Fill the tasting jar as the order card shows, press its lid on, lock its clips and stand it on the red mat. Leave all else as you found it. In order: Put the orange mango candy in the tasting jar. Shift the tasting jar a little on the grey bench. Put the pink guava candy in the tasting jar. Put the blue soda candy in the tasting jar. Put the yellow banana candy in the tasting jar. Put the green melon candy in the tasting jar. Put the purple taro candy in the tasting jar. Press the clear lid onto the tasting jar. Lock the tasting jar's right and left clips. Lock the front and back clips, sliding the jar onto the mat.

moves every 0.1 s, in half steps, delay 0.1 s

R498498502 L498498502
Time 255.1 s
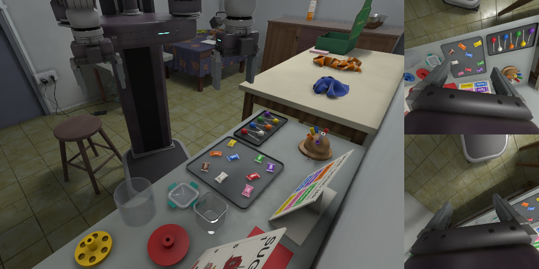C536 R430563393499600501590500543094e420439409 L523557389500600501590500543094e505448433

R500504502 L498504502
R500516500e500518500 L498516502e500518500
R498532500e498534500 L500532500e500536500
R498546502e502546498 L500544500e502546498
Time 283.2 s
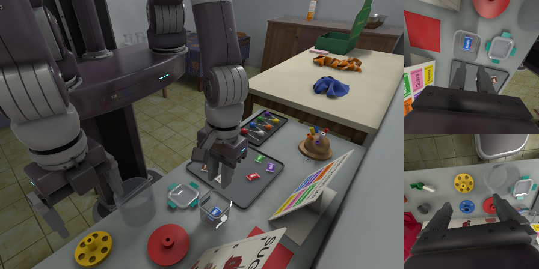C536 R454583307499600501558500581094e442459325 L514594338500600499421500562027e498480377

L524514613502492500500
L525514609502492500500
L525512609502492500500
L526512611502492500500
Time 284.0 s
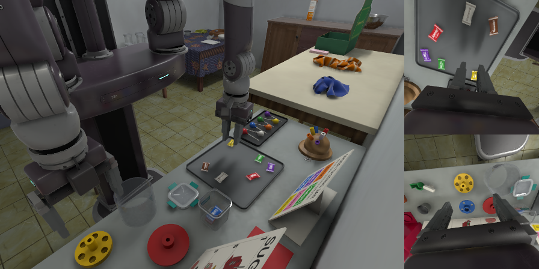C536 R454583307499600501558500581094e442459325 L525600385500600500414500551027e514475396

L509544547500494500500
L506528521
L503508507
hold
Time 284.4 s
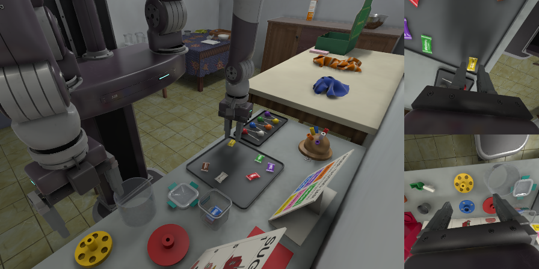C536 R455583307499600501558500581094e442459325 L527608397500600500412500547027e522481401

L500498500
hold
hold
L498510500
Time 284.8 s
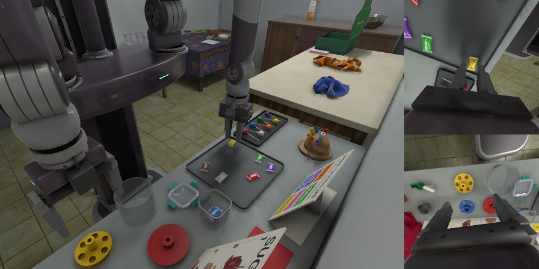C536 R454583307499600501558500581094e442459325 L527608397500600500412500547027e521481401

L496522501
L498526500
L498522502
L498512502
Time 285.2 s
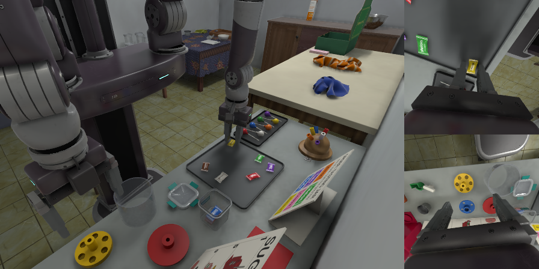C536 R454583307499600501558500581094e442459325 L527612397500600500412500547027e522485400

hold
hold
L500498500500500500490
hold
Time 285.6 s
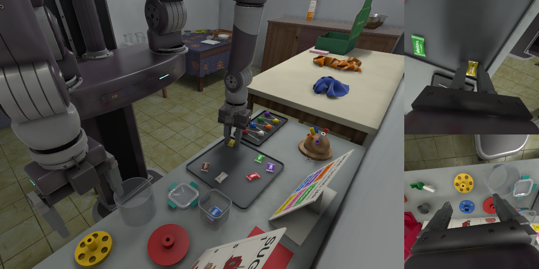C536 R454583307499600501558500581094e442459325 L527614397500600500412500547027e523487400

hold
hold
L498496502
L498478500
Re498500500 L499460496e490462500
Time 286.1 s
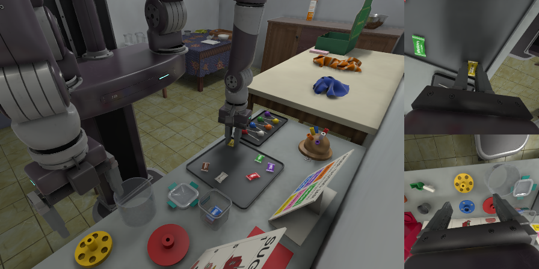C536 R454583307499600501558500581094e442459325 L527614397500600500412500547020e523486400

Re498500500 L493448473500504500500e477452488
L485444446500508500500e457452480
L480458420500510500500
L477472403500510500500
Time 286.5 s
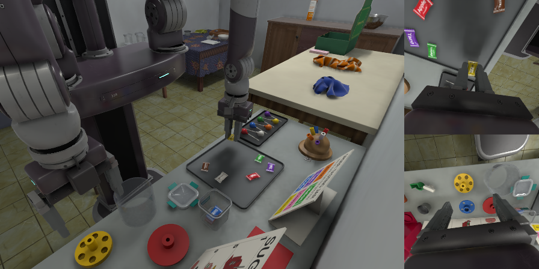C536 R454583307499600501558500581094e442459325 L525603391500600500413500550020e517477398

L475480393500508500500
L473482393498508502500
L471482394498510502500
L473480395498510500500
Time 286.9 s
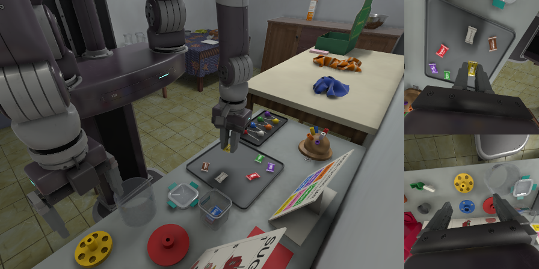C536 R454583307499600501558500581094e442459325 L521599369500600500417500555020e507475388

L475480393498508500500
L475484395498508502500
L475490395498510500500
L476496397498510500500
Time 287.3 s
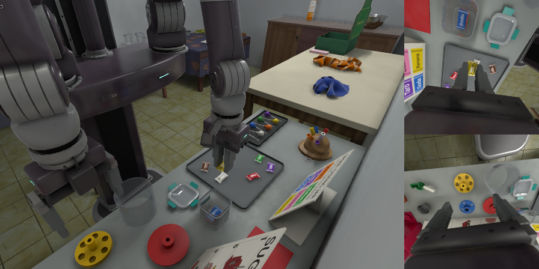C536 R454583307499600501558500581094e442459325 L515595346500600501421500561020e499478379

L479500412498506500500
L483502432498504500500
L491502463498504500500
L498500488
